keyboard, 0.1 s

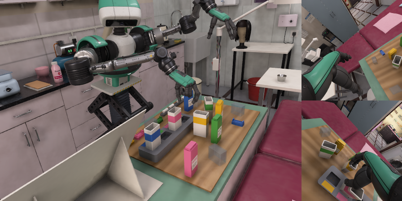R 122 393 872, 0 100 -1, 90 -1 -44, 47, tips 15 16 125, 24 78 126, 7 78 125, -10 40 66, -21 39 60. L 327 182 1115, 0 100 -1, -80 1 60, 96, tips 15 12 123, 21 -106 124, 4 -106 125, -13 -107 122, -28 -104 102. Base. Camera 546, -3 40 91, 100 9 0

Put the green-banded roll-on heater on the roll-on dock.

R> d18 w13 q3 z5
